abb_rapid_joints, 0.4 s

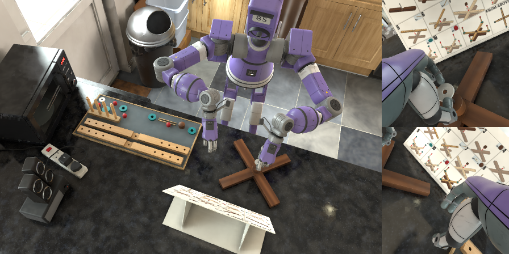R joints 109 51 -79 112 62 -75 53, 538 -150 133, 0 0 -100, 98 17 0, 51, tips 15 14 124, 24 79 125, 6 80 125, -10 41 66. L joints 91 36 -63 100 51 -75 54, 581 71 95, 0 -18 -98, -99 12 -2, 17, tips 18 -24 107, 17 -68 108, 6 -45 63, -11 -43 56. Torso joints 462. Base. Camera 1288 -120 1345, -56 -9 -82, -18 98 1
T_ROB_R: MoveAbsJ [108.5,51.2,-79.0,112.1,61.8,-74.6,52.5], vmax, fine, tool0;
T_ROB_R: g_MoveTo 50.5;
T_ROB_R: Set_thumb [15.3,13.8,124.1];
T_ROB_R: Set_index [24.2,79.1,124.9];
T_ROB_R: Set_middle [6.2,79.6,125.0];
T_ROB_R: Set_ring [-10.1,40.6,66.1];
T_ROB_L: MoveAbsJ [90.7,35.8,-62.8,100.3,50.8,-75.3,54.2], vmax, fine, tool0;
T_ROB_L: g_MoveTo 17.1;
T_ROB_L: Set_thumb [17.8,-24.3,106.5];
T_ROB_L: Set_index [17.4,-68.1,108.2];
T_ROB_L: Set_middle [6.1,-44.7,62.9];
T_ROB_L: Set_ring [-10.7,-42.5,55.8];
Set_torso [462.1];
Set_base [0.0,0.0,0.0];

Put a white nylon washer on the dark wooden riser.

T_ROB_R: g_MoveTo 50.8;
T_ROB_R: Set_thumb [15.4,14.3,124.1];
T_ROB_R: Set_index [24.2,78.9,124.8];
T_ROB_R: Set_ring [-10.0,40.5,65.6];
T_ROB_L: MoveAbsJ [89.7,36.0,-63.2,100.6,49.4,-74.2,54.5], vmax, fine, tool0;
T_ROB_L: g_MoveTo 2.2;
T_ROB_L: Set_thumb [17.3,-27.6,104.7];
T_ROB_L: Set_index [18.3,-62.3,105.6];
T_ROB_L: Set_middle [6.1,-44.8,62.9];
T_ROB_L: Set_ring [-10.8,-42.6,55.8];
Set_base [0.0,-0.2,0.0];
